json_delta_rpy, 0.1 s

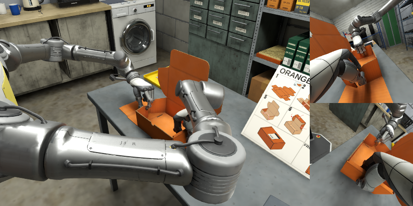R 612 -141 47, 1 -15 -99, -11 98 -15, 9, tips 16 36 133, 25 61 133, 7 61 133, -12 50 68. L 587 103 51, -14 -50 -86, -30 85 -44, 0, tips 19 -46 122, 19 -62 125, 7 -48 68, -11 -47 60. Base. Camera 155 -675 667, 44 71 -55, 84 -54 -3

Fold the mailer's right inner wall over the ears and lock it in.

{"right": {"position": {"x": 0.3, "y": -0.6, "z": 1.2}, "rotation": {"roll": 1.9, "pitch": 0.3, "yaw": 0.0}, "grip": 0.00}}
